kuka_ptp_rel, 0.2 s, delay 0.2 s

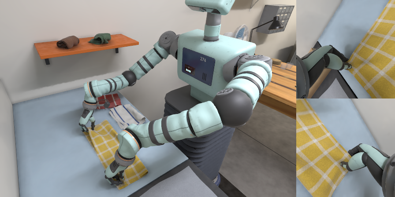R joints 48 25 -23 80 65 -105 51, 575 -167 825, -27 -5 -96, 94 20 -28, 0, tips 13 36 103, 17 47 105, 4 47 104. L joints 94 43 -108 78 96 -49 66, 582 142 827, -27 4 -96, -95 17 28, 0, tips 12 -33 106, 17 -42 105, 3 -40 106. Torso joints 235. Base. Camera 731 502 1414, -49 -69 -53, -82 57 3

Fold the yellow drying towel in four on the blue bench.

R: PTP_REL {A1 0.58, A2 -0.18, A3 -0.03, A4 -1.02, A5 -0.14, A6 0.45, A7 -0.48}
R: GRIP(16.8)
R: SET_thumb({thumb_x 0.0, thumb_y -1.0, thumb_z -0.4})
R: SET_index({index_x 0.5, index_y 1.2, index_z -0.6})
R: SET_middle({middle_x 0.0, middle_y 1.4, middle_z -0.5})
L: PTP_REL {A1 -0.16, A2 -0.32, A3 0.28, A4 -0.90, A5 0.58, A6 -0.17, A7 -0.79}
L: GRIP(3.0)
L: SET_thumb({thumb_x 0.2, thumb_y 3.1, thumb_z -0.5})
L: SET_index({index_x -0.3, index_y -3.5, index_z -0.9})
L: SET_middle({middle_x 0.1, middle_y -3.4, middle_z 0.3})
